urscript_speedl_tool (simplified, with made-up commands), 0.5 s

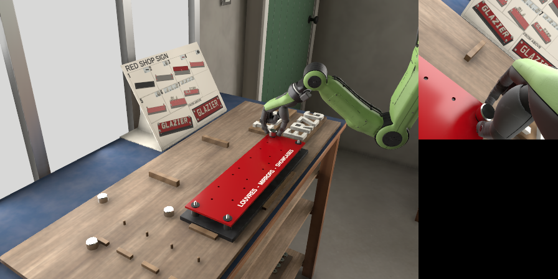R 212 511 1067, 0 100 0, -89 0 46, 14, tips 14 28 124, 16 68 124, 7 45 70, -10 41 62. Base. Camera 579, 0 45 89, 100 -1 0

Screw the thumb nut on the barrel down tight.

speedl(in_tool([0.000, 0.000, 0.000, 0.00, 0.00, 0.00]), a=5)
rq_move(255)
set_thumb([-0.020, 0.025, 0.000])
set_index([0.022, -0.023, -0.001])
set_middle([0.000, 0.000, 0.000])
set_ring([0.000, 0.000, 0.000])
set_base([0.000, 0.000, 0.000])
